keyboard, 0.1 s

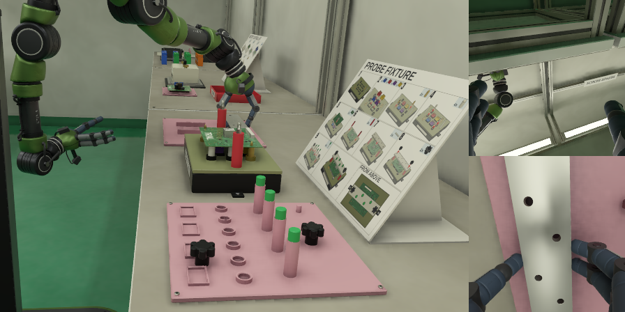R 26 296 1382, 0 100 0, -99 0 -16, 51, tips 0 -34 146, 12 34 147, -12 33 147. L -393 354 1440, 86 -31 41, -47 -13 87, 126, tips 0 75 145, 12 -74 147, -12 -74 147. Base. Camera 325, 2 28 96, 100 -6 0

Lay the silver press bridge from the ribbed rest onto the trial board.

R> x17 thumb 0 7 -2 index 0 -6 -2 middle 0 -6 -2
